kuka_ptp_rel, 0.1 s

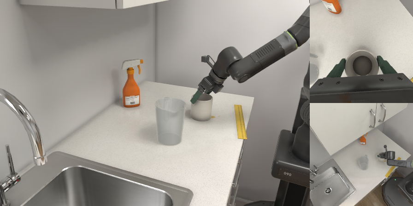R joints 64 17 109 -39 35 -110, 143 -462 93, -14 -52 -84, -97 26 0, 88. Torso joints 405. Camera 1187 -129 558, -80 -43 -42, -47 88 0

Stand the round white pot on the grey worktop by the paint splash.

GRIP(109.9)
